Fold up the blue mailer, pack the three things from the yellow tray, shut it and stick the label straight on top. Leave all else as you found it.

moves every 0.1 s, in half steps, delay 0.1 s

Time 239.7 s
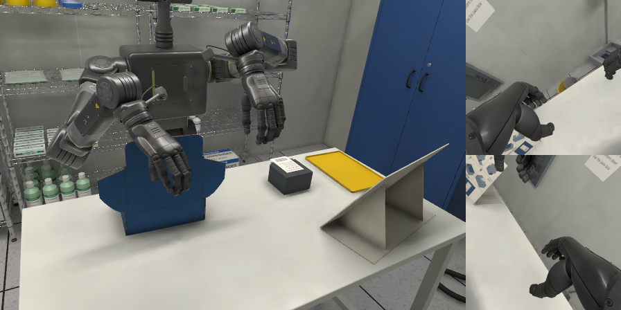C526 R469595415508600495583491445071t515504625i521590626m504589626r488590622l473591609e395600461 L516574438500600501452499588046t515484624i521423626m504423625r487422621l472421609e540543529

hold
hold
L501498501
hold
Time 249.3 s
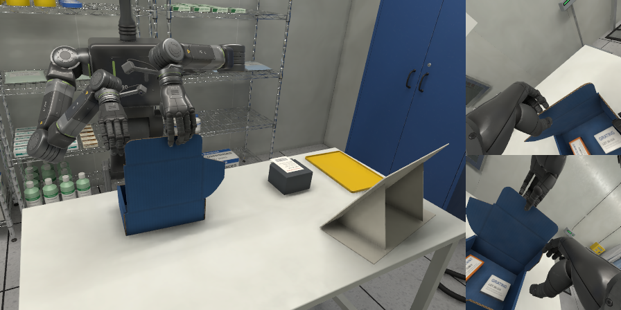C526 R426604472514594469538466414071t515504625i521591625m504590625r488590622l473590609e354624506 L464586457500600500461500592022t515474624i521436625m501438625r487437622l471435609e500551544

R499398457519500509500t500511500i500488500m500489500r500489500e555406442 L595476551494526500500t500517500i500482500m502480500r501482500l500481500
R522394450519500509500t500508500i500491500m500495500r500495500e543380437 L612492561494530500500t500516500i500483500m502482500r501486500l500482499
R552412453517500509500t500503500m500497500r500498500l499501499e535372444 L610506562494532500500t500509500r500487499l501487498
R580438457517500509500t500499500i500499500m500499500r500499500l499500499e536372456 L602524559494532500500t500503500
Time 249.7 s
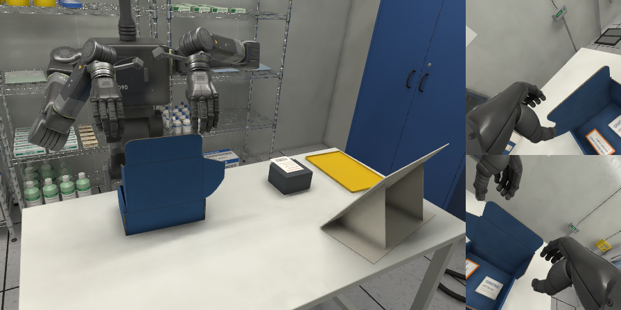C526 R427585464508598482540481410049t515515625i521578626m504579626r488579622l473580610e364607495 L482580466500600497477503597066t515495625i521414626m504414625r488416622l471411609e513550556

R598468465518500508500t500506499i499496499m500497499e544386474 L587552551496532498500m500498500
R602484470517500506500t500501500i500499500m500499500e549398488 L568568539496530498500l501500500
R598492474515500505500e547406498 L551576527496526498500
R589498476513500505500i500502500e549416507 L540574520494524500500
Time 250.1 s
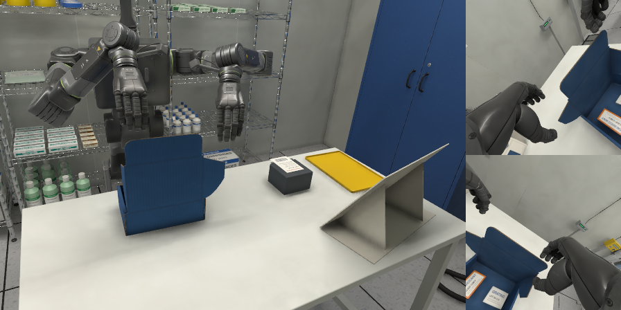C526 R446578457502600495541494409044t515517624i521576625m504577625r488578622l472579609e372583489 L498591475500600493498507600070t515496625i521411625m504411625r487410621l473409608e526558572

R563500483508502503500e538436509 L525554515497518500500
R530500492 L511528509
R506500497
hold
